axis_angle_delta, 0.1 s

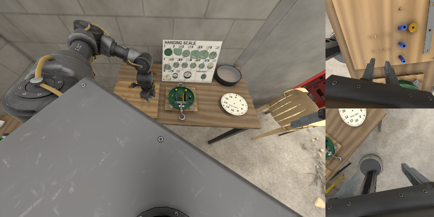R 422 -301 408, 0 0 -100, 0 -100 0, 110. L 382 339 81, 1 0 -100, 98 19 1, 26. Base. Head 34 63. Camera 103 35 725, 37 26 -89, 56 -83 0

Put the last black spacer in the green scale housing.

right position: 0.0 0.0 0.0; rotation: -0.34 -0.94 0.00 0.1
left position: -4.0 4.1 0.0; rotation: 0.02 0.97 0.25 0.3
base: 0.0 0.0 0.0
head: -0.1 0.0
